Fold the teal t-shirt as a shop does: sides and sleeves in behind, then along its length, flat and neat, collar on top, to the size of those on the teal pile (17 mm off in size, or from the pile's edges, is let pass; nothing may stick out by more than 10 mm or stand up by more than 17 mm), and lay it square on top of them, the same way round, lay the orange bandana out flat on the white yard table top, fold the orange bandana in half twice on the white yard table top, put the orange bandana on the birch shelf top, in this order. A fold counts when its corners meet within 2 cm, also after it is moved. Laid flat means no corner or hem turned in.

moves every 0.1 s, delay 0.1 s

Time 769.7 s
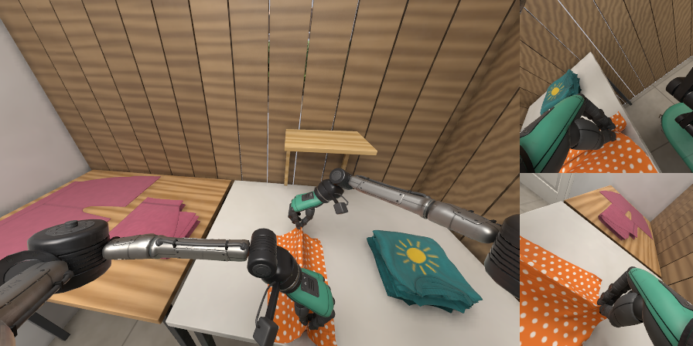C531 R533611356500600500402500519000t512541624i522549625m504552626r487547621l472549609e590546280 L525611288500600500401500516000t516461626i523447627m507450627r487453622l472451609e417562295

R503480494500501500500 L501480494500501500500
R502480493 L501480493
R503481491 L501481491
R503482490 L501481490
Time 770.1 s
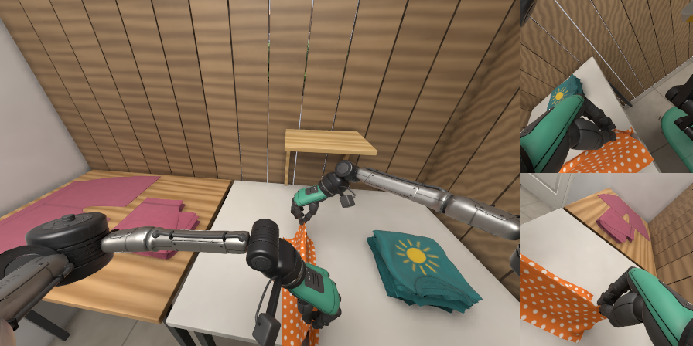C531 R534603354500600501402500521000t512541624i522549625m504552626r487547621l472549609e595542278 L525603286500600500401500517000t516461626i523447627m507450627r487453622l472451609e418559296

R504482489499501500500 L501483489500501500500
R503484489e510489494 L502484489
R502487491 L501487491
R502491493 L501490493
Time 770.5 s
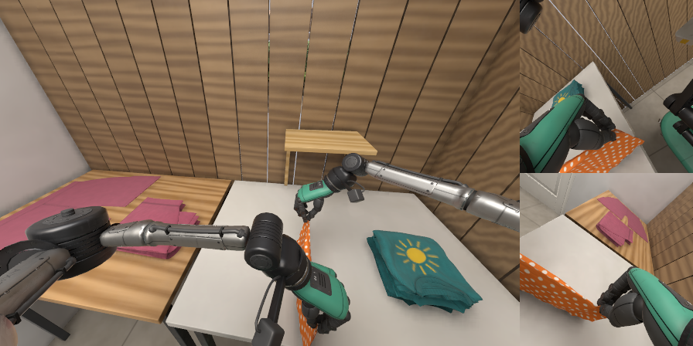C531 R536596349500600500402500521000t512541624i522549625m504552626r487547621l472549609e599539275 L526596282500600500402500518000t516461626i523447627m507450627r487453622l472451609e419557298

R501494495 L501493495
R501496497
hold
hold
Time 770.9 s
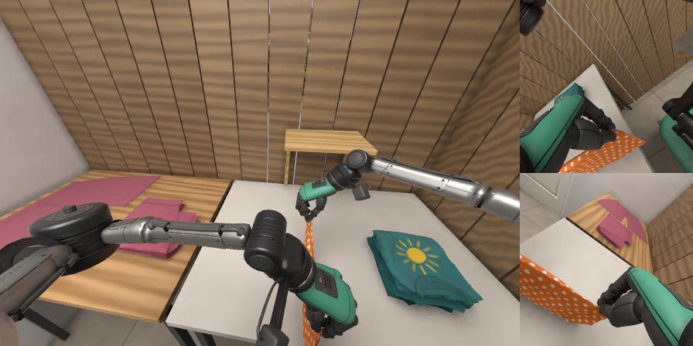C531 R536593347500600500402500521000t512541624i522549625m504552626r487547621l472549609e601537273 L526593280500600500402500518000t516461626i523447627m507450627r487453622l472451609e420556299

hold
hold
R500500500
hold
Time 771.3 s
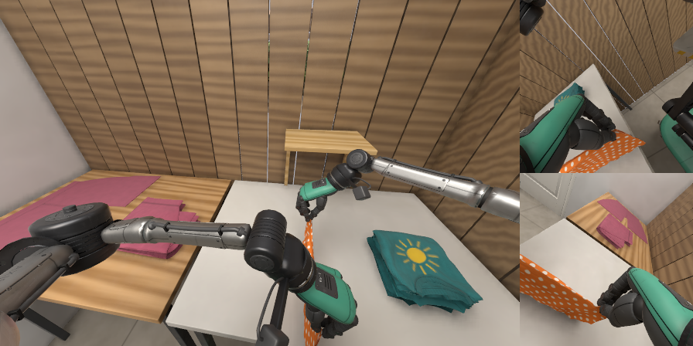C531 R536593347500600500402500521000t512541624i522549625m504552626r487547621l472549609e601537273 L526593280500600500402500518000t516461626i523447627m507450627r487453622l472451609e420556299

hold
hold
hold
hold
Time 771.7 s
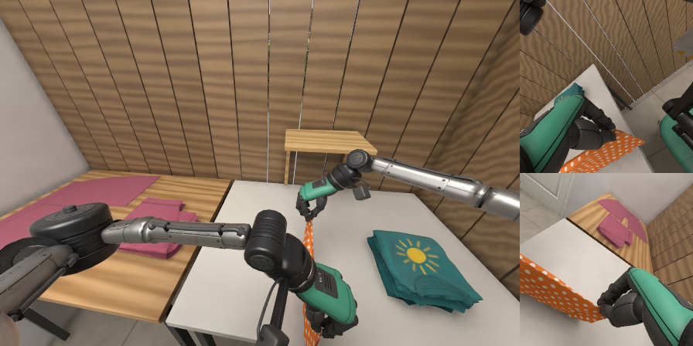C531 R536593347500600500402500521000t512541624i522549625m504552626r487547621l472549609e601537273 L526593280500600500402500518000t516461626i523447627m507450627r487453622l472451609e420556299

hold
hold
hold
hold
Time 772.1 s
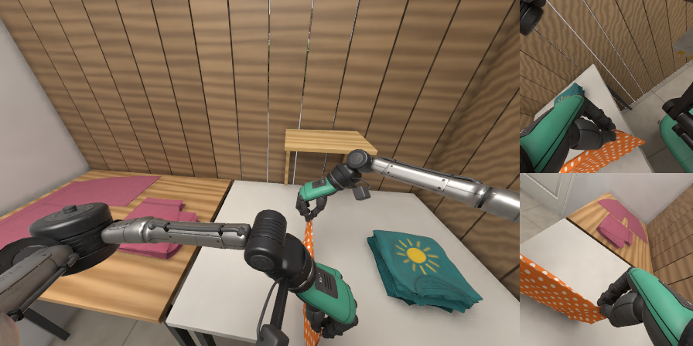C531 R536593347500600500402500521000t512541624i522549625m504552626r487547621l472549609e601537273 L526593280500600500402500518000t516461626i523447627m507450627r487453622l472451609e420556299

hold
R498502500 L498501500
R496504501 L495504500
R493507501 L492507500499500499500
R491509501500501500500 L490510501
R488512501 L488512501499500498500
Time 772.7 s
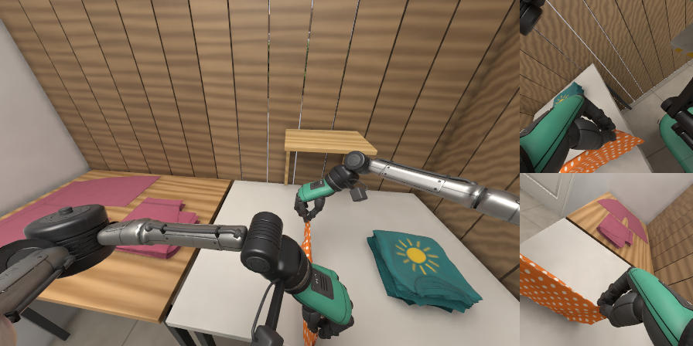C531 R535594347500600500402500521000t512541624i522549625m504552626r487547621l472549609e600537274 L524594280500600500402500518000t516461626i523447627m507450627r487453622l472451609e418556298

R486514502 L486514502500500498500
R485516502501501500500 L485516502500500498500
R485516502 L484516501500500498500
R485515502 L485516501499500498500
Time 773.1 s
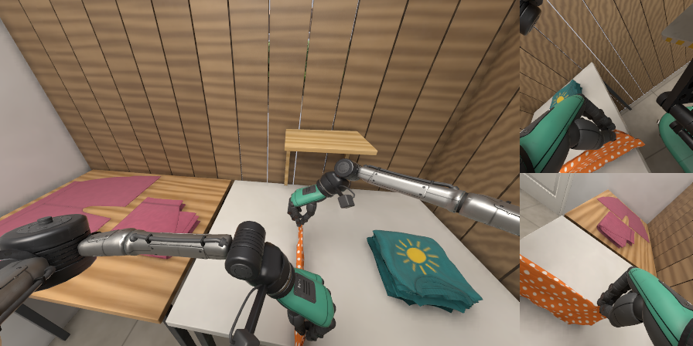C531 R530600348500600500403500523000t512541624i522549625m504552626r487547621l472549609e597540276 L519600281503600499402503518000t516461626i523447627m507450627r487453622l472451609e411558293

R486516502e489504507 L485516502499500498500e481499487
R486517502500501500500 L485517502499500498500
R486516502 L485516502500500497500
R485516502 L485517501
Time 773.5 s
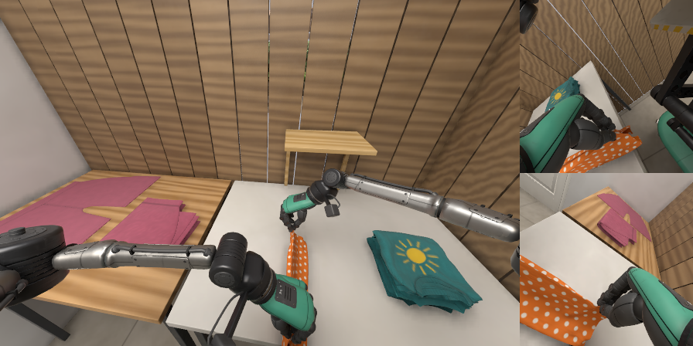C531 R524607349500600500403500523000t512541624i522549625m504552626r487547621l472549609e593542279 L513607282506600498402506518000t516461626i523447627m507450627r487453622l472451609e403559288

R485516502501501500500 L485516502500500498500
R485516502 L485515502499500498500
R485515502 L484515502499500498500
R485514502500501500500 L484515502500500498500
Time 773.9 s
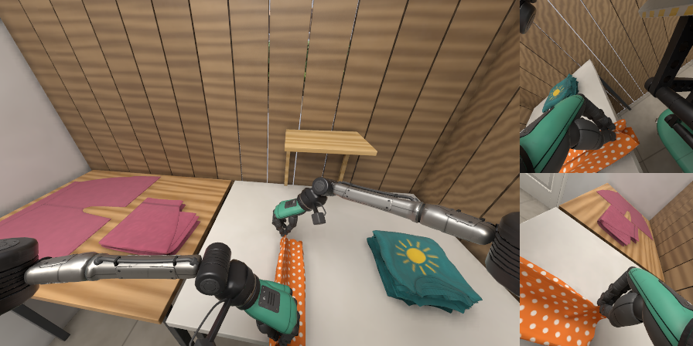C531 R518614350500600500403500525000t512541624i522549625m504552626r487547621l472549609e588546281 L508614283509600498402509518000t516461626i523447627m507450627r487453622l472451609e397559282

R484514502 L483515502500500498500
R483513502 L483514502499500498500
R483513502 L482513502499500498500
R482512503500501500500 L482512503500500498500
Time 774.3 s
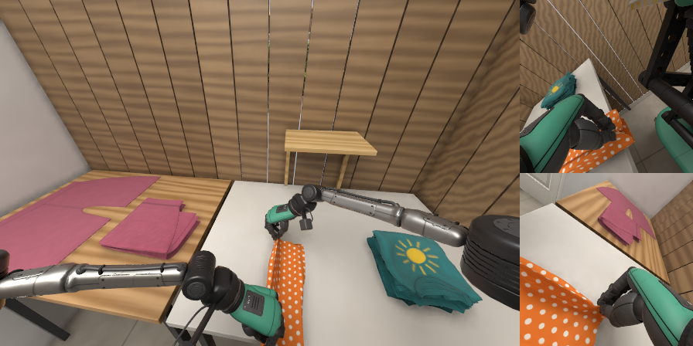C531 R511620351500600500403500525000t512541624i522549625m504552626r487547621l472549609e583549283 L501620284512599497402512518000t516461626i523447627m507450627r487453622l472451609e391559276

R482512503e483505506 L482512503500500497500
R482512503501501500500e483504505 L481512502
R482510503e484505504 L481511502499500498500
R482509502e483505503 L482509502499500498500
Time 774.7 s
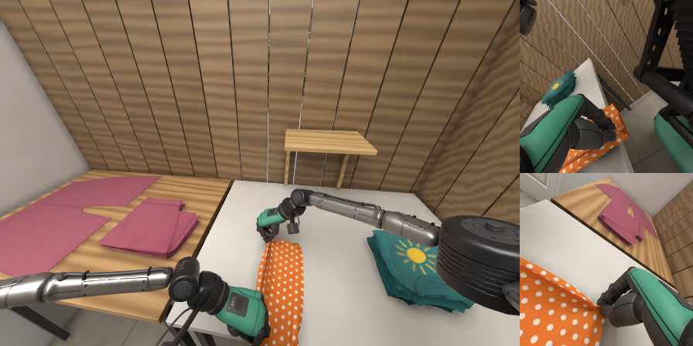C531 R504625352500600500404500527000t512541624i522549625m504552626r487547621l472549609e576552285 L494624285516599497403516518000t516461626i523447627m507450627r487453622l472451609e386556271

R482509502500501500500 L482509502499500498500
R484507503 L483507503500500498500
R485506502 L485506502
R488504502 L488504502500500499500
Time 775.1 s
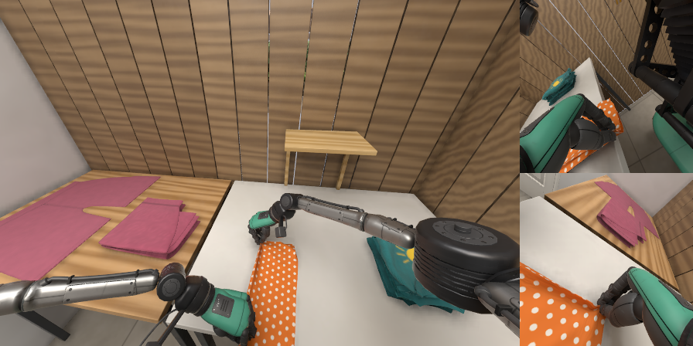C531 R497628353500600500404500527000t512541624i522549625m504552626r487547621l472549609e569554286 L487628286518598496403519517000t516461626i523447627m507450627r487453622l472451609e382554266

R490503501 L490503501
R492502501500501501500 L492502501500500499500
R494502501 L494502501
R497501501 L496501501
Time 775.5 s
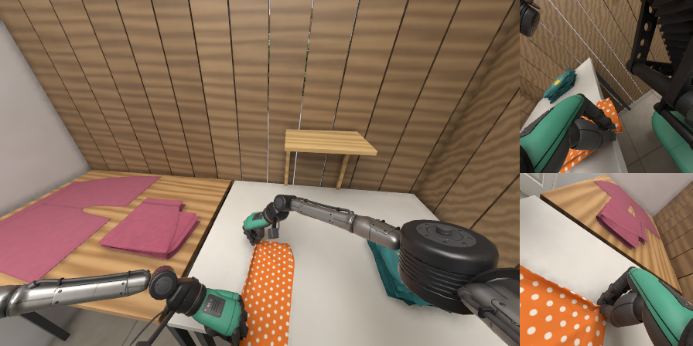C531 R492630353500600500404500528000t512541624i522549625m504552626r487547621l472549609e564555287 L482630286520598496404520518000t516461626i523447627m507450627r487453622l472451609e381553263

hold
hold
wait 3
L501500499
hold
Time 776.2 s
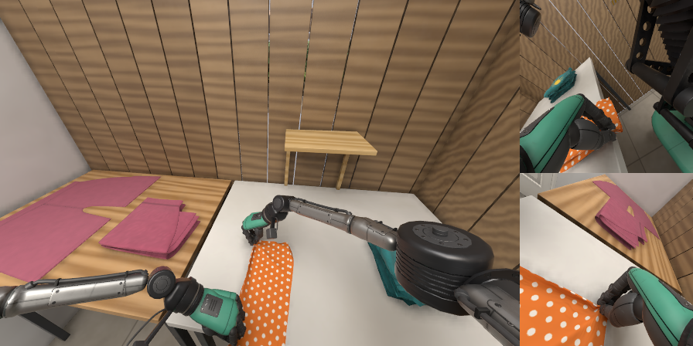C531 R492630354500600500404500528000t512541624i522549625m504552626r487547621l472549609e563556287 L481630287520598496404520518000t516461626i523447627m507450627r487453622l472451609e380552263

hold
hold
R501497500 L501497500500501501500
R501494500 L501494500500502502500
R502491500 L503491499501503502500
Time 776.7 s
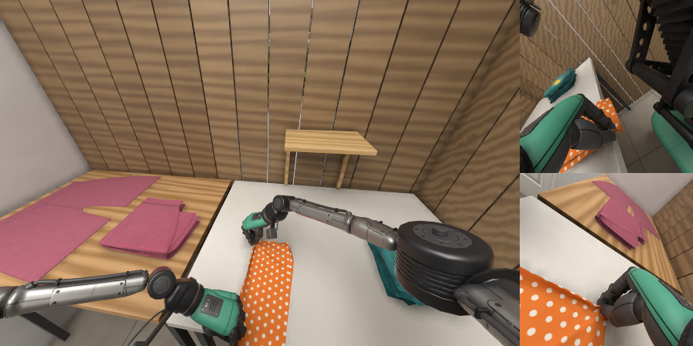C531 R492630354500600500404500528000t512541624i522549625m504552626r487547621l472549609e564556287 L482630286520598496404520518000t516461626i523447627m507450627r487453622l472451609e381552263

R503489499 L503489499501503503500
R504486499 L504486499501504505500
R504483500500499499500 L505483499501504506500
R504481500 L506481499502505506500
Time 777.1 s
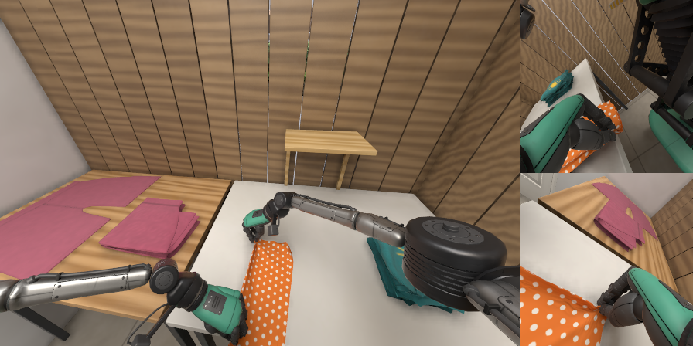C531 R493626353500600500404500528000t512541624i522549625m504552626r487547621l472549609e566553287 L483626286515599497404515522000t516461626i523447627m507450627r487453622l472451609e381552265

R505479500500499500500e509486502 L506480499502506507500
R505479499 L506479499502507507500
R505478499 L507478499502507508500e508496517
R506478499 L507478499502506507500
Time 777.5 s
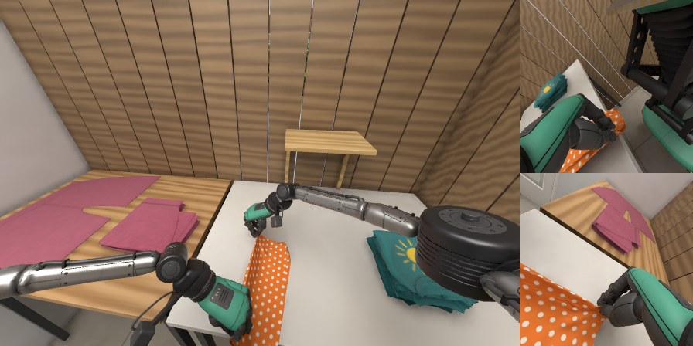C531 R494618353500600500404500527000t512541624i522549625m504552626r487547621l472549609e570548288 L484618286505600499405505530000t516461626i523447627m507449627r487453622l472451609e383551269

R505478499500499500500 L506478499502506507500
R505477499 L506477499502505506500
R504476499 L506476499502505506500
R504476500 L505476499503505505500
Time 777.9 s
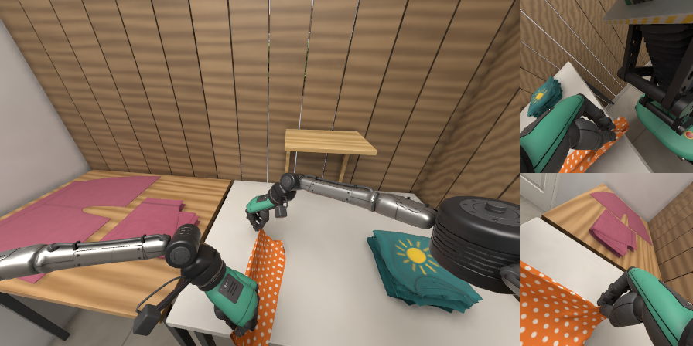C531 R497609353500600500404500526000t512541624i522549625m504552626r487547621l472549609e574544287 L486609286496600502408495538000t516461626i523447627m507449627r488453622l472451609e387550276

R504477500e505486500 L505477499503506505500
R505479499499499500500 L506479499503506506500
R505481499 L507481499502505506500
R506487499500499500500 L507486498502505506500
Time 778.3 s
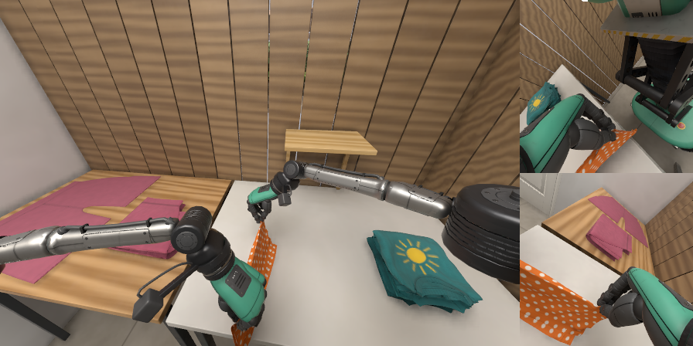C531 R498600353500600500403500526000t512541624i522549625m504552626r487547621l472549609e576539287 L488600285488599506412487545000t516461626i523447627m507449627r488453622l472451609e392548282

R507491499 L508491498502504505500
R510496498500499500500 L510497498502502503500
R512499498 L512500498501498501500
R515503498 L515503498500497500500
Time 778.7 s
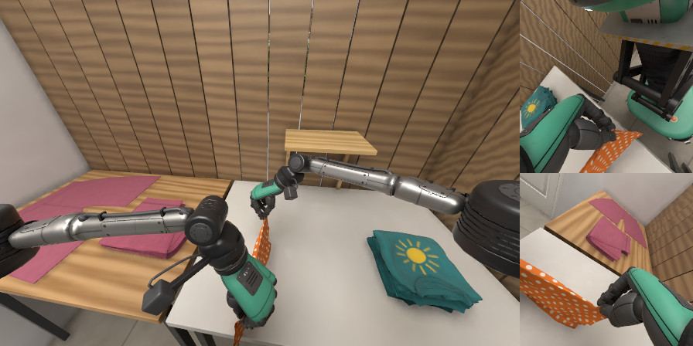C531 R501596352500600500403500525000t512541624i522549625m504552626r487547621l472549609e579537286 L491596285482598510415479549000t516461626i523447627m507449627r488453622l472451609e398547288

R518505497 L518504497500496499500
R521506497 L520506497500496499500e514504510
R521506497500499500500 L521506497500495499500e516503510
R520506497 L520506497500496499500e516504510
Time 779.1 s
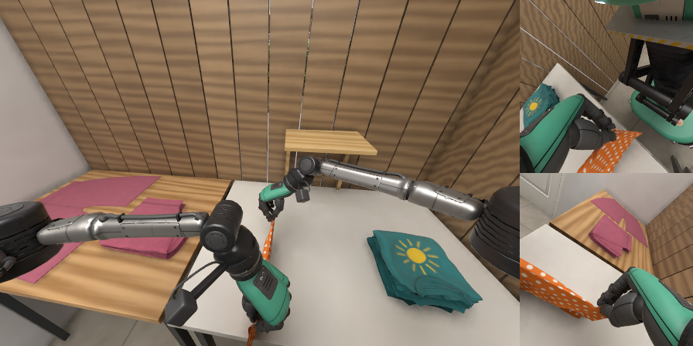C531 R508597351500600500403500524000t512541624i522549625m504552626r487547621l472549609e584538284 L498597284482598509413480544000t516461626i523447627m507449627r488453622l472451609e404549292

R519506497 L519506496500496499500
R518506496e511501495 L519506497499496499500
R519506497500499500500e510500495 L519506497499496499500
R519507497 L519507497500496499500
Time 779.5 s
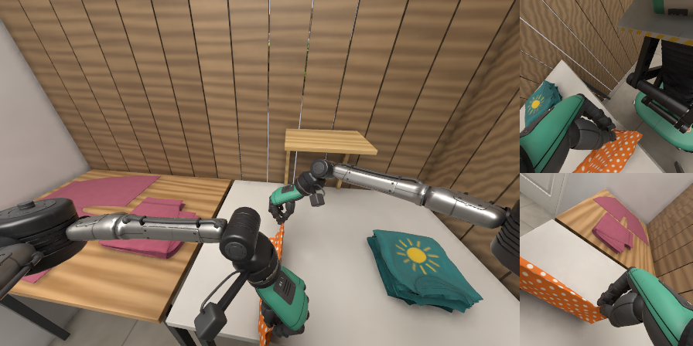C531 R516600350500600500403500524000t512541624i522549625m504552626r487547621l472549609e589539281 L506599283482598507410481539000t516461626i523447627m507449627r488453622l472451609e410551296

R519509497 L519508496500496499500
R519508497 L519508497500496498500
R519509497499499500500 L518509497500495498500
R518509497 L517510497500495499500
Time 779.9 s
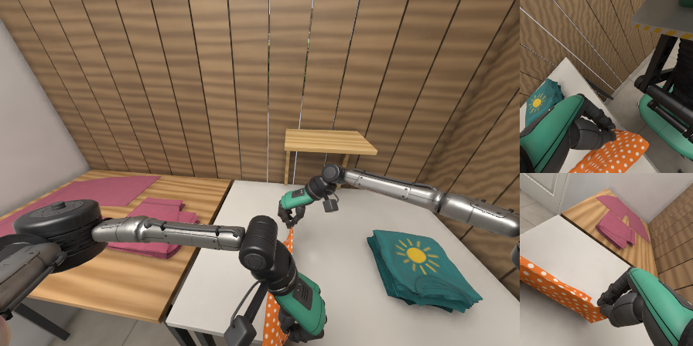C531 R524603349500600500403500523000t512541624i522549625m504552626r487547621l472549609e594541279 L514603281483598506408482534000t516461626i523447627m507449627r488453622l472451609e417554298

R517510497 L517510497500496499500
R517510498 L517511497500496499500
R516511498 L516511497500496499500
R517512497500499500500 L515512497500496499500
